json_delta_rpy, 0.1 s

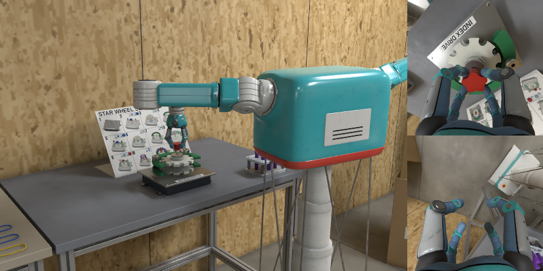R 280 -402 1002, 0 -1 -100, 20 98 -1, 56, tips 0 -35 123, 34 0 123, 0 35 123, -34 0 123. L 416 357 1016, 1 0 -100, -31 95 0, 34, tips 0 23 122, 23 0 122, 0 -25 122, -25 0 123. Base. Camera -1125 1016 1494, 86 -44 -25, -45 -89 0

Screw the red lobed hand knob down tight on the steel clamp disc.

{"left": {"position": {"x": -0.3, "y": 0.0, "z": -4.9}, "rotation": {"roll": 0.2, "pitch": 0.0, "yaw": -1.0}, "grip": 0.15}}
